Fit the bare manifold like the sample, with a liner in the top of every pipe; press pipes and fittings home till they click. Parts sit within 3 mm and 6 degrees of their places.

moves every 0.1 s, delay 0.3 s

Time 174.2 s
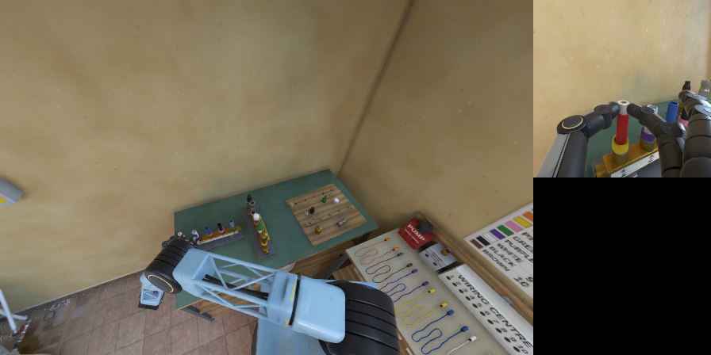C547 R378733357513492599599499487011t500484676i530600673m500518678r470600674e430639294 E503547

Rt500498500
Rt500494500i500502499m500505500r500502499
Rt500490500i500512493m500508500r500513493
Rt500489500i500515491m500509500r500518489
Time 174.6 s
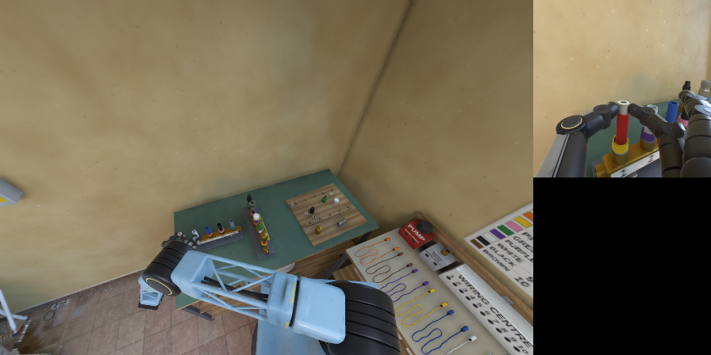C547 R378733357513492599599499487014t500483676i530600673m500519678r470600674e430639292 E503547

Ri500515491m500505500r500516489
Rt500495500i500511492
Ri500510493r500508493
Ri500508494
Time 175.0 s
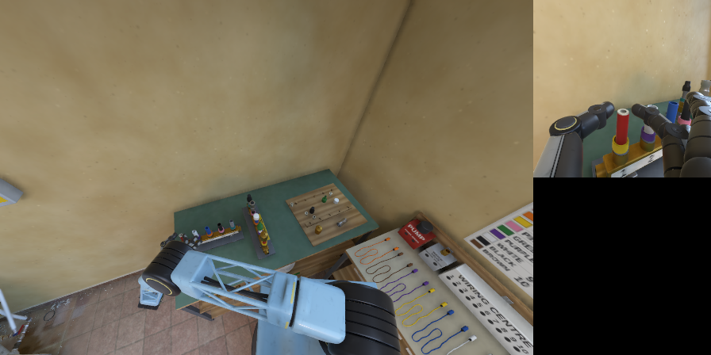C547 R378733357513492599599499487031t500473676i530611667m500527678r470614666e430639292 E503547

R501500500e499497494
Rr500502498e498498492
R500500499
hold
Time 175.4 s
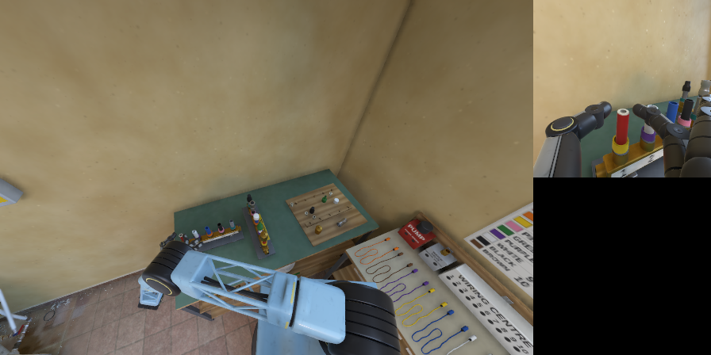C547 R378733357513492599599499487035t500470676i530624658m500528678r470623658e430639292 E503547

hold
hold
hold
R502485501
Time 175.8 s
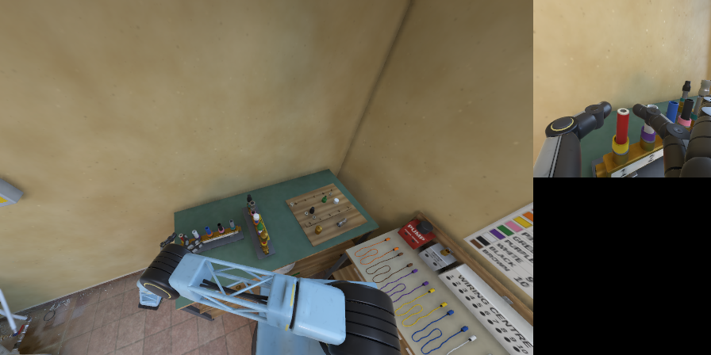C547 R378733357513492599599499487035t500470676i530624657m500528678r470624657e429639290 E503547

R504469502499501501500
R510456505498503503500
R518453508497504505500e506444516
R526453512495506507500e512440525
R534457516494509509500
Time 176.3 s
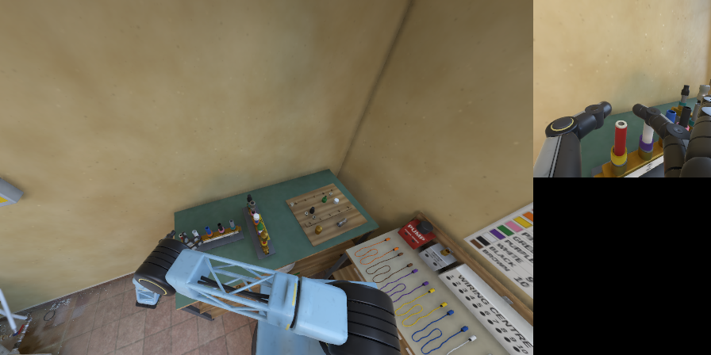C547 R380725358513493599599500487035t500470676i530624657m500528678r470624657e429632291 E503547

R540464519493510510500
R543471521492511511500
R545476522491512512500e528454534
R548481524491513512500e532457536
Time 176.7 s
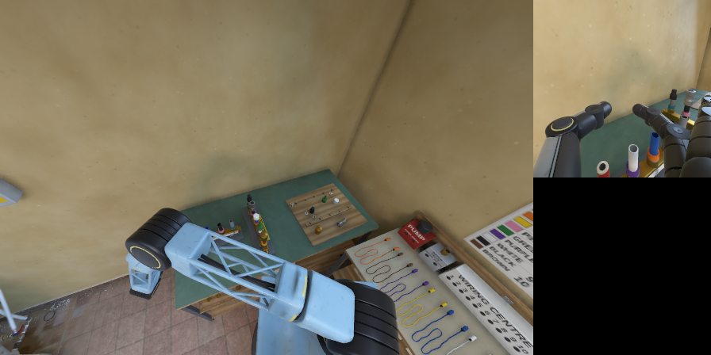C547 R391706363522502598597510478035t500470676i530624657m500528678r470624657e433607300 E503547

R549485524491513512500e534460535
R549488524491512513500
R549490524491512513500
R550493524490512513500
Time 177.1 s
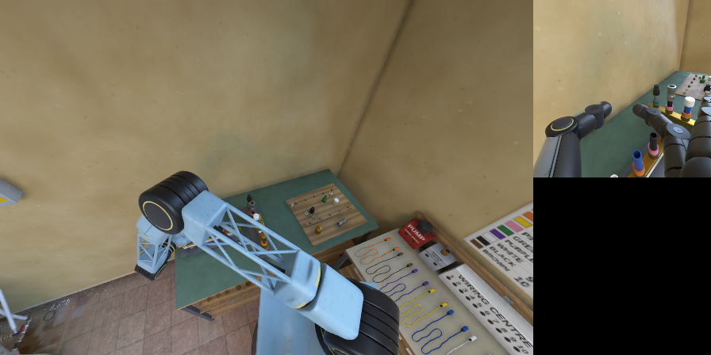C547 R411697372535519592589522461035t500470676i530624657m500528678r470624657e445586313 E503547

R549495525490512513500e545468530
R549496525490512512500e547470530
R550497524490512512500e548471526
R549498524490512513500e549472523
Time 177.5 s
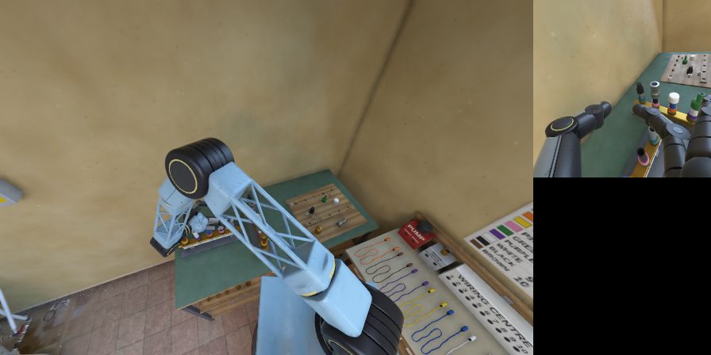C547 R432694382544539581576532444035t500470676i530624657m500528678r470624657e461570325 E503547

R549500524490512513500e551475521
R550500525490511513500e552477520
R550502524490511513500e553479518
R550503524490511513500e553482516
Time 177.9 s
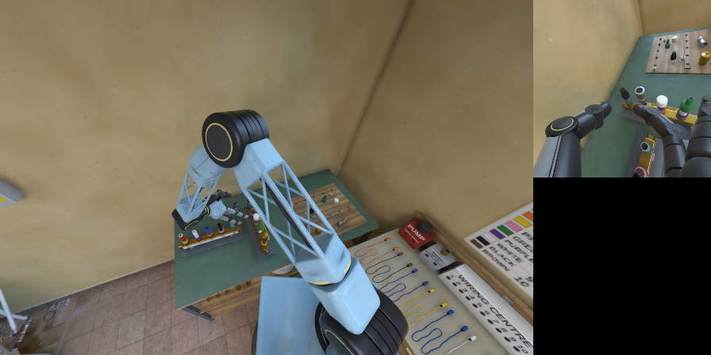C547 R453694392547557567559536427035t500470676i530624657m500528678r470624657e481558337 E503547

R549504524491511513500e554486515
R550505525491511513500
R550508524490511513500
R550510524490511513500
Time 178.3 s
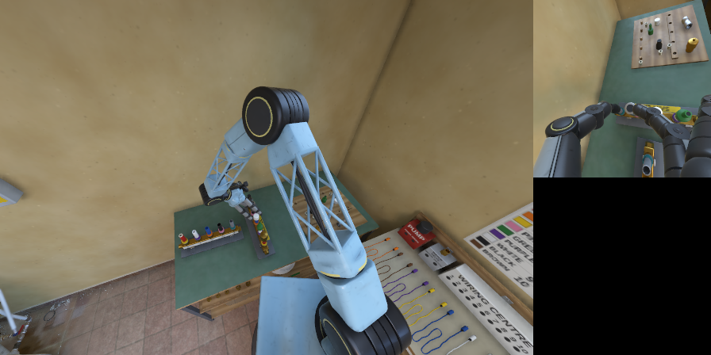C547 R474696402544574550539535414035t500470676i530624657m500528678r470624657e503549344 E503547

R549512524491510513500
R548513524491510512500
R548516523491510512500e557511518
R547520523492510513500e560517519
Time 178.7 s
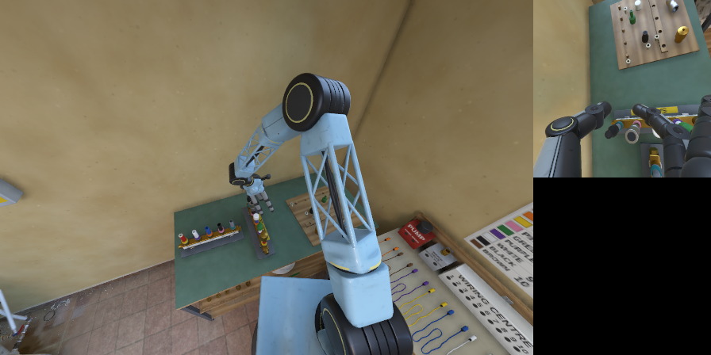C547 R495700412536587532517528406035t500470676i530624657m500528678r470624657e525545350 E503547

R548525523492510512500
R545528521492509512500
R541532520492509511500
R539536519493508510500
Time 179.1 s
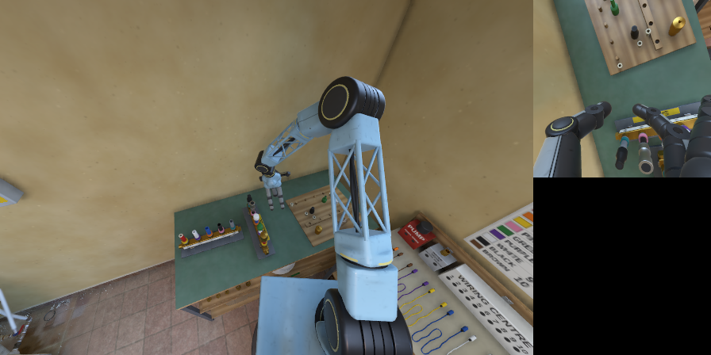C547 R515708421523596516498517402035t500470676i530624657m500528678r470624657e549550357 E503547

R535541517494507509500
R532544514495507508500
R525548511497506507500
R520550509498504506500
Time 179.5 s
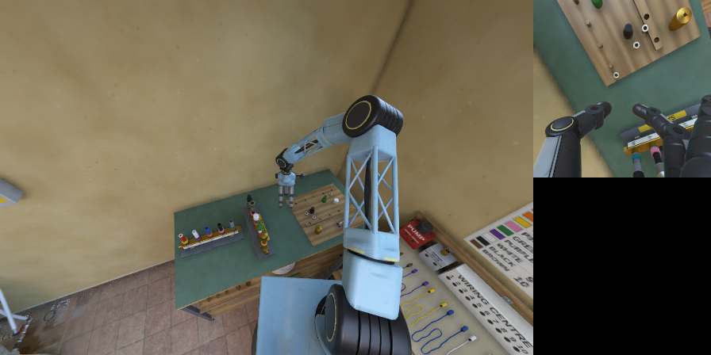C547 R533722429510599503484504401035t500470676i530624657m500528678r470624657e571565365 E503547

R513549506498502504500
R507545504499501502500
R503536502
R501525501501501500500
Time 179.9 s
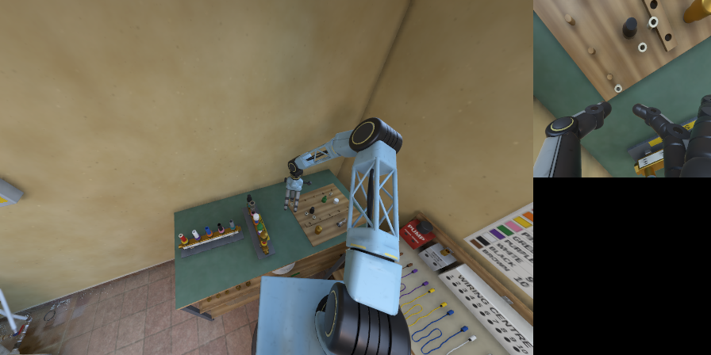C547 R543743434500600496476496403035t500470676i530624657m500528678r470624657e585585371 E503547

R500512500
R500503500
hold
hold
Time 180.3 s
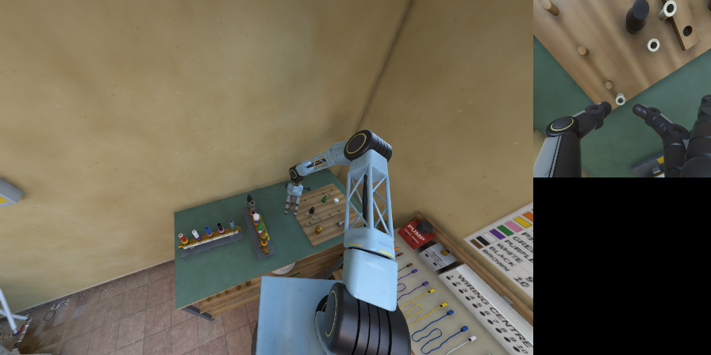C547 R544757434499600495475495403035t500470676i530624657m500528678r470624657e586598375 E503547

hold
R499511500t500501500m500499500
R498522500t500505500m500496500e499521505
R498526500e499523505
R500521500t500505500m500496500e497516504
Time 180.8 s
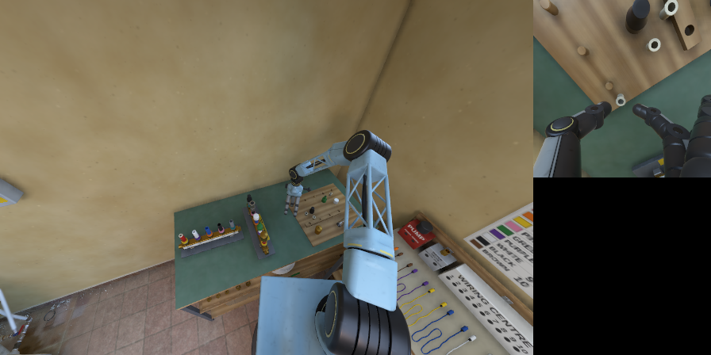C547 R544757434499600496475496403035t500470676i530624657m500528678r470624657e586599375 E503547

R500511499t500505500m500496500
Rt500505500m500496500
R501500500t500505500m500496500
R501500500t500505500m500496500
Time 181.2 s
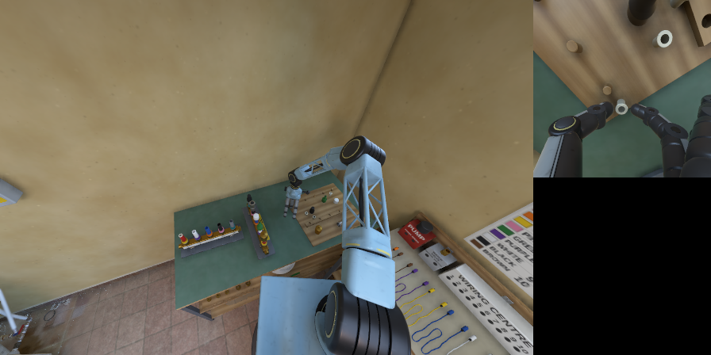C547 R543766434499600496475495403027t500474676i530624657m500524678r470624657e585606377 E503547

Rt500505500m500496500
Rt500505500m500496500
Rt500505500m500495500
Rt500502499m500496499r500499501
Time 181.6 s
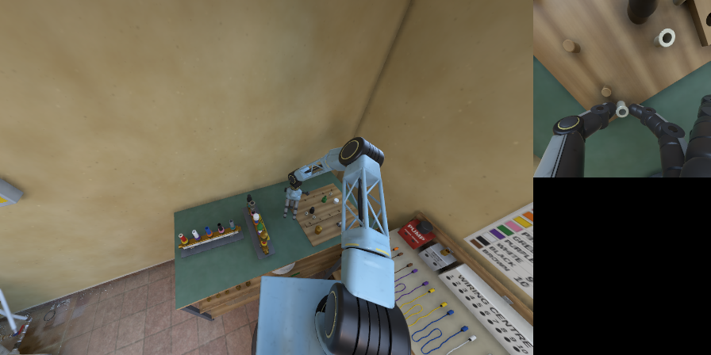C547 R543767434499600496475496403017t500480676i530624657m500520678r470624657e584607377 E503547

Rt500503498i500496504m500493497r500494505
Ri500492507r500493506
R500498500t500506498i500491507m500491497r500492506
R500488500i500492506m500492498r500492506
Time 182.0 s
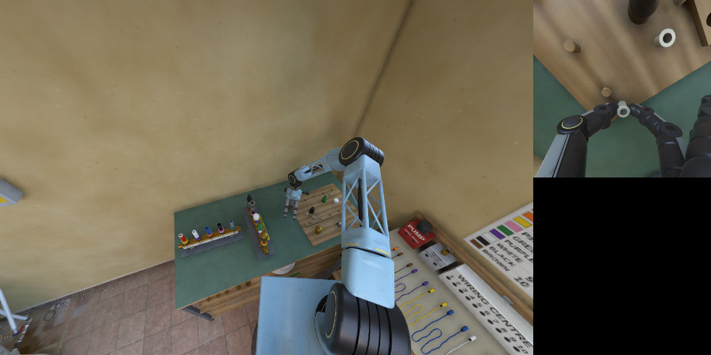C547 R543767434499600496475496403012t500483676i530624657m500518679r470624657e584607377 E503547

R499475499i500495504r500492506
R497460498500501500500i500492505r500492505
R493450497500503500500i500494504r500492505
R488446495500506500500i500497502r500492505
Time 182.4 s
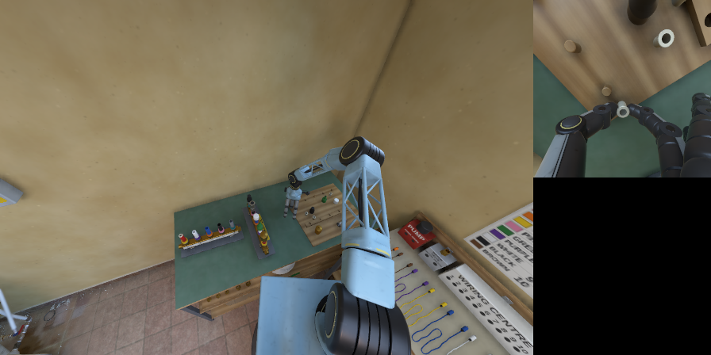C547 R543765434499600496475496403011t500483676i530615665m500517678r470616664e585605376 E503547

R484447492499508500500i500496502r500493504
R478450489499510500500
R473453487499513500500
R468456485499516500500i500496502r500498501
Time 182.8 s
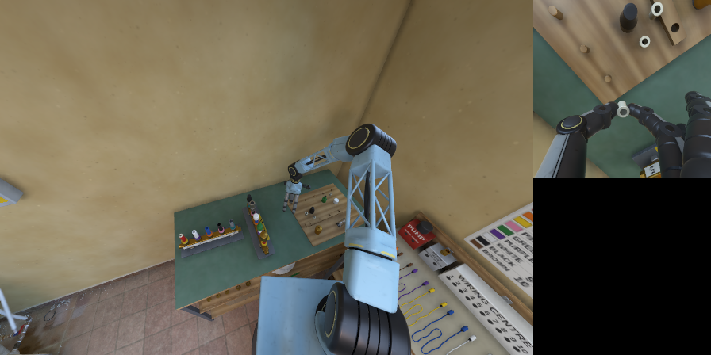C547 R541746433499600497470497405011t500483676i530608670m500517678r470606670e584589372 E503547

R465460484499517501500i500496502
R462466483499518501500e478471488
R462472482499519500500e475474489
R462477481499519500500
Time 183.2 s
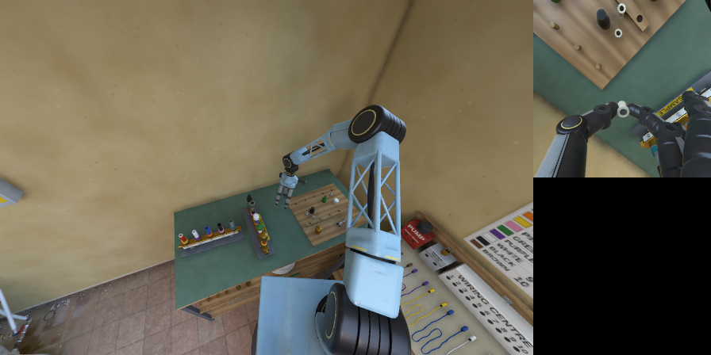C547 R530725428498600497453497412011t500483676i530604672m500517678r470601673e578571366 E503547

R462479482499519500500
R462482482499519500500
R461485482500519500500
R462487482500519500500
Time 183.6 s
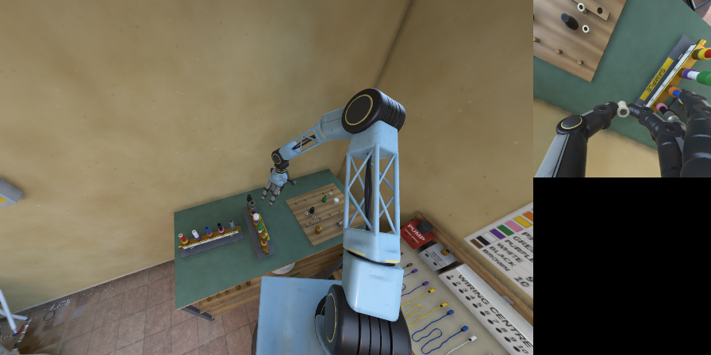C547 R514712420497600498430496428011t500483676i530601673m500517678r470601673e567558361 E503547

R462488482499518501500
R462490482499518501500
R462492482500519500500
R461493481500519500500
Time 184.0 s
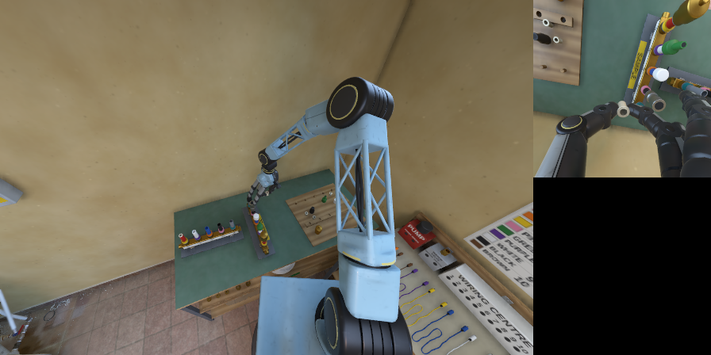C547 R497706413497600499413496452011t500483676i530601673m500517678r470600673e553550357 E503547

R462493481500519500500
R463494482500518500500
R462496482500518500500
R461497482500519501500
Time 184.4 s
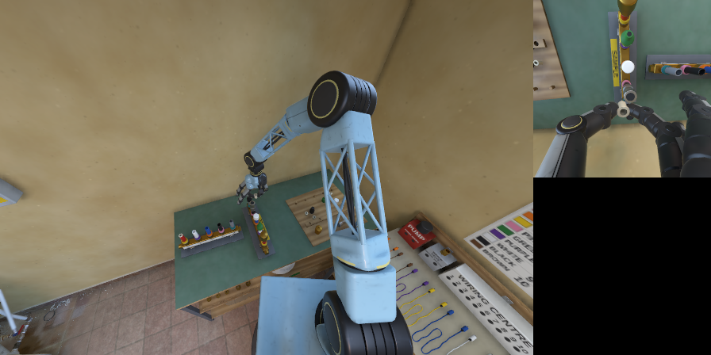C547 R481702405496600499403496478011t500483676i530601673m500517678r470600673e539545352 E503547

R461496482500519501500
R463497482500519500500
R462498481500519500500
R461499481500518500500
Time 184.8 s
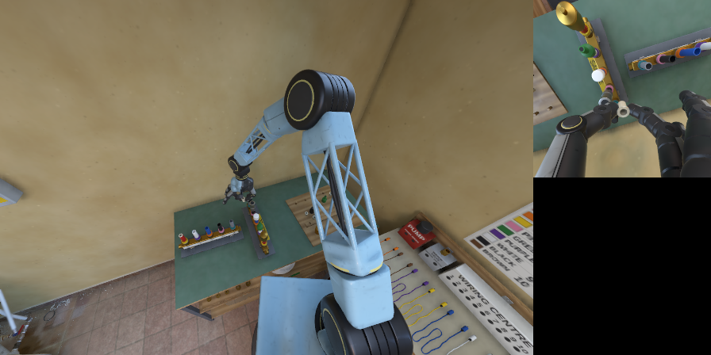C547 R464700397496600501400496506011t500483676i530601673m500517678r470600673e524543347 E503547

R462499482500518500500
R462500482500519500500
R462501482500519501500
R461502482500519501500
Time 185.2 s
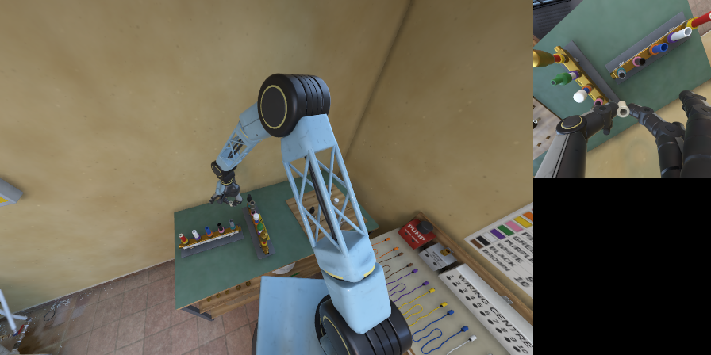C547 R448699390496600502406496534011t500483676i530601673m500517678r470600673e510542341 E503547

R462503481500519500500
R462504481500518500500
R462507482500518500500
R462510483500519501500
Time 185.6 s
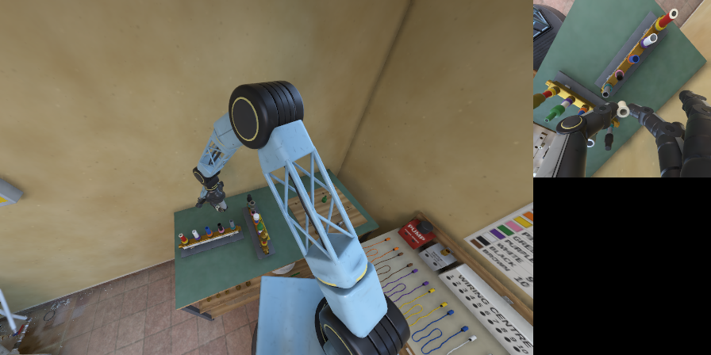C547 R431700382496600503420496560011t500483676i530601673m500517678r470600673e496543334 E503547

R462513482501519501500
R462518481501519500500
R463524482500518500500
R469532486500515500500
